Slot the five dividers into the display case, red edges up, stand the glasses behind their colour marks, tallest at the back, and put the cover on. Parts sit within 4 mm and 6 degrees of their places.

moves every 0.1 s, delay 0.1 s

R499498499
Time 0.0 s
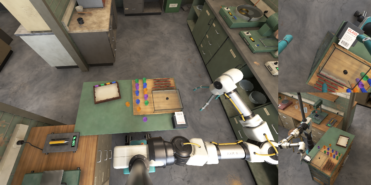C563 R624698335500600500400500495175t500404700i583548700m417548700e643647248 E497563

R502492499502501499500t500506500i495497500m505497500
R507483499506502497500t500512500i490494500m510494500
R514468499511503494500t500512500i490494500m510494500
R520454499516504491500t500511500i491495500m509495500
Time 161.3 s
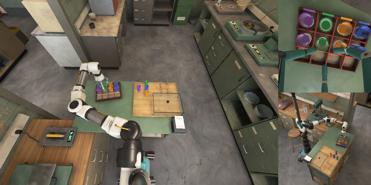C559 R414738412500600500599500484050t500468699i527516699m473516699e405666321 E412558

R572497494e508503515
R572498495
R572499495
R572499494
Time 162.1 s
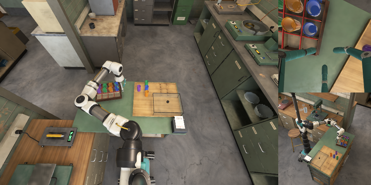C559 R459737409500600500599500484051t500468699i527516699m473516699e410668331 E412558

R572498494
R571498494
R571498495
R571499495
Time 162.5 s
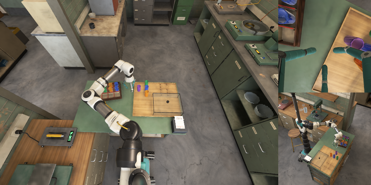C559 R482737407500600500599500484051t500468699i527516699m473516699e418670341 E412558

R572499494
R571499494
R568500494
R562502495
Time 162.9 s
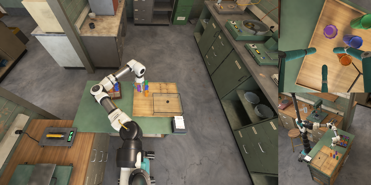C559 R505737406500600500599500484051t500468699i527516699m473516699e429671353 E412558

R549507496
R536510497
R521509497
hold
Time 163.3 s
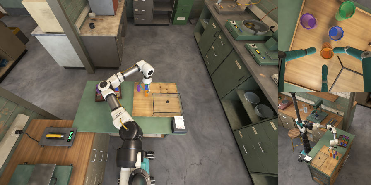C559 R520740405500600500599500484051t500468699i527516699m473516699e440671360 E412558

hold
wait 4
R500499499
hold
hold
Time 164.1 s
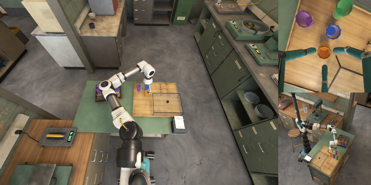C559 R521741405500600500599500484051t500468699i527516699m473516699e442671361 E412558

R500506498500499500500
R499512497
R499518497
R500521498
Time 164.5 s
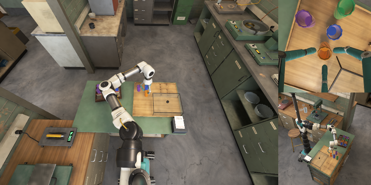C559 R521743404500600500599500485051t500468699i527516699m473516699e442672361 E412558

R501520498
R501517499t500502500i499499500m502499500
R501511499t500504500i497498500m504498500
R501506499t500504500
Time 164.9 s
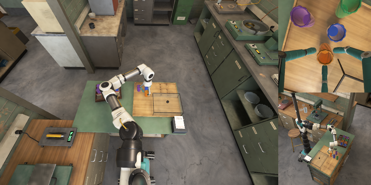C559 R521750404500600500599500485049t500470699i527516699m473516699e442673361 E412558

Rt500504500i497498500m504498500
Rt500504500i497498500m504498500
Rt500504500m503498500
Rt500504500i497498500m499500500
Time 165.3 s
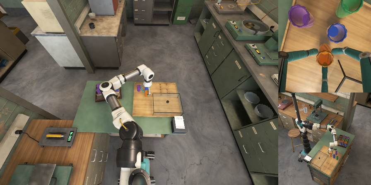C559 R521751404500600500599500485039t500475699i523513699m478513699e442674361 E412558

Rt500503499i496498499m504497499
Rt500509497i488493497m513492496
R500493498t500510497i486492496m516490495
R499483498t500510497m515491495
R490471498
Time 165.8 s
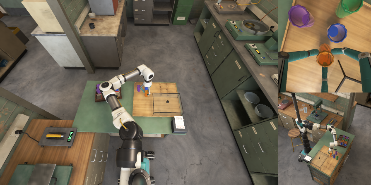C559 R521751404500600500599500485036t500477699i522512699m478513699e442674361 E412558

R475463498
R457463497i486493496m516491495
R441470496t500512497i483492495m518489494
R432480496t500513496i481490494m520488493
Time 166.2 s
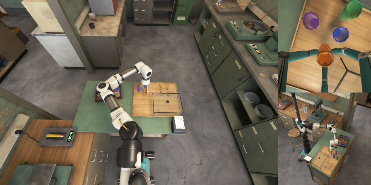C559 R514741404500600500599500485036t500477699i522512699m479513699e436671357 E412558

R427488496t500514496i480490493m521488492
R426493496
R425496496
R426498496
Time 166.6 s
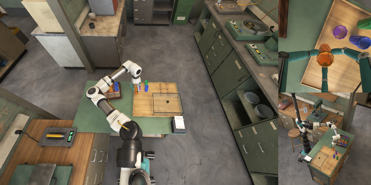C559 R492737403501600500599499485035t500477698i521512699m479513699e422670345 E412558

R426499496
R426499496
R425499496500500501500
R425498496
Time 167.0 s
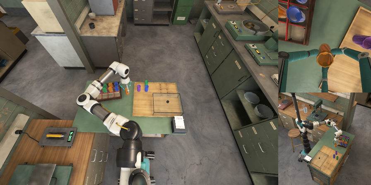C559 R467737403501600500599499485035t500477698i521512699m479513699e411669332 E412558

R425498496
R427499496
R430500496
R441504497e492497482
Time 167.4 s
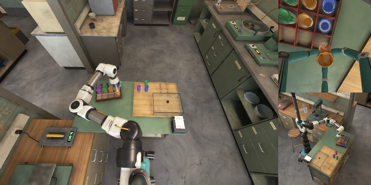C559 R443737402501600500599499485035t500477698i521512699m479513699e404668320 E412558

R457509497
R474511498
hold
Ri480491493
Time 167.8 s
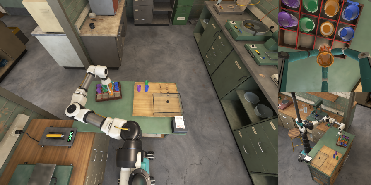C559 R427739402501600500599499485035t500477698i521512699m479513699e402668315 E412558

hold
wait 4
R502498499
hold
hold
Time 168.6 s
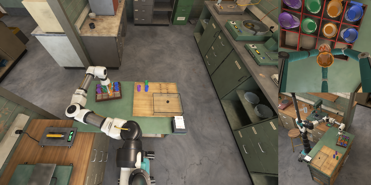C559 R426740402500600500599500485035t500478698i521512699m479513699e402668314 E412558

R501505499500501500500t500510498i483494495m517491495
R501512499t500508498i486496496m514492496
R500519499t500506499i488496497m512494497
R501522499t500505499i490497497m511495497
R501522498t500504499i492497498
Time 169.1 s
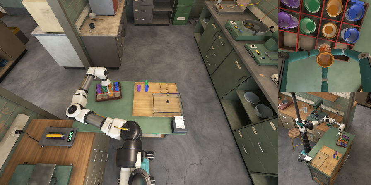C559 R425744402500600500599500484036t500477699i521513699m478513699e402670314 E412558

R501519498t500503499i493497498m510496497
R501512498
R501507499i493498498m509496497
Rt500503500
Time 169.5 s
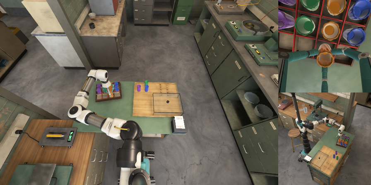C559 R425751402500600500599500484037t500476699i521513699m478513699e403674314 E412558

Rm508497498
Ri494498498
hold
Ri494498499
hold
Rt500501499i497499499m504499499
R501498499t500501500i500500499m500500501
R501497499t500499500i501501500m499500500
R501496498t500498500i501501500m499501500
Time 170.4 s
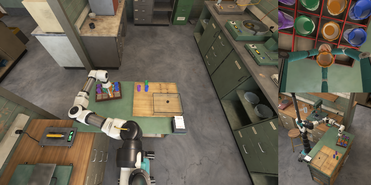C559 R425751402500600500599500484039t500476699i522513698m477514700e403674314 E412558

R501490498t500497500i502501500m498501499
R501479498t500497500i502501500m498501500
R507470500t500495500i504502500m497502500
R518465502i503501501
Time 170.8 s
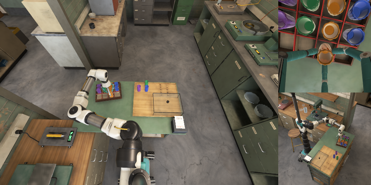C559 R425748402500600500599500484044t500472699i524515698m475515699e403673314 E412558

R534468506t500497500i502501501m498501500
R550476509e511490529
R561485511e515495534
R567492512e519497539
